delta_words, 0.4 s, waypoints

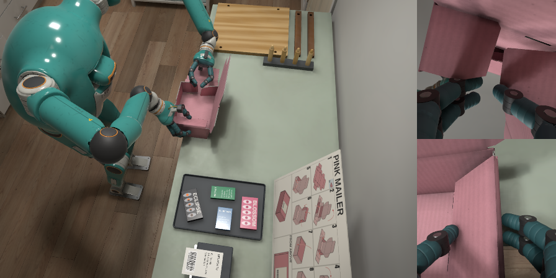R -116 1045 678, 59 81 0, -14 10 -98, 49, tips 0 -41 144, 12 25 146, -12 26 146. L -72 1021 868, -20 17 -97, 95 27 -15, 12, tips 0 16 146, 12 -12 146, -12 -14 147. Base. Camera 1095, -3 86 51, 100 3 0

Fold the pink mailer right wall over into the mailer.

R left 9 down 23 near 9 tipnear 3 tipleft 2 close 14t500509501i500499500m500499500 L left 1 down 3 tipaway 0 open 2t500500500i500496501m500500500 B500500500
